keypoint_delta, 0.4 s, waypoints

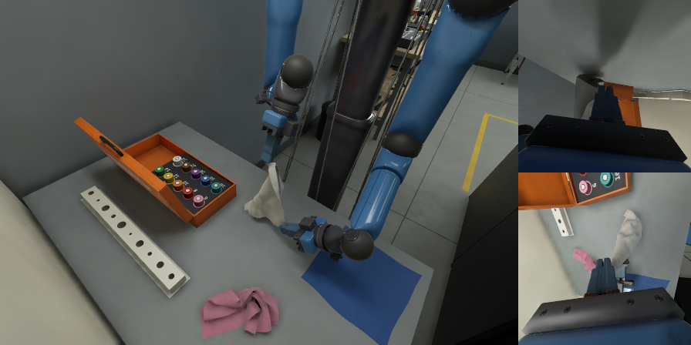R 41 431 516, -25 92 -30, 59 39 71, 1. L 104 634 429, -65 54 54, -64 0 -77, 2. Base. Camera 701, 3 69 73, 100 -4 0

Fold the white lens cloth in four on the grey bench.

R496502504503501504497497497 L509477502508516490502517484 B500500500
